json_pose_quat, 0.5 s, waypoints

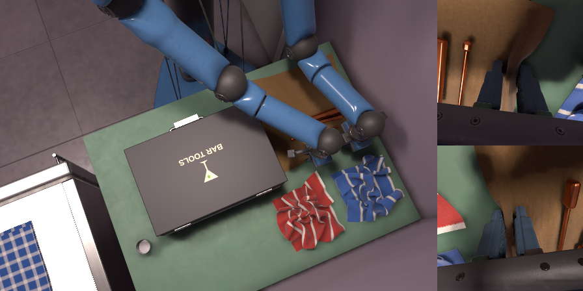R 534 175 13, -4 0 -100, -100 -2 4, 17. L 532 306 13, -3 0 -100, 100 2 -3, 22. Base. Camera 674 -210 1339, -21 8 -97, 37 93 0
{"right": {"position": [0.534, 0.175, 0.013], "rotation": [0.013, 0.712, -0.702, -0.012], "gripper": 0.017}, "left": {"position": [0.532, 0.306, 0.013], "rotation": [0.012, -0.701, -0.713, 0.011], "gripper": 0.022}, "base": [0.000, 0.000, 0.000]}

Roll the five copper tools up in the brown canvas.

{"right": {"position": [0.523, 0.174, 0.011], "rotation": [0.016, 0.713, -0.701, -0.013], "gripper": 0.006}, "left": {"position": [0.523, 0.306, 0.010], "rotation": [0.013, -0.700, -0.713, 0.013], "gripper": 0.006}}
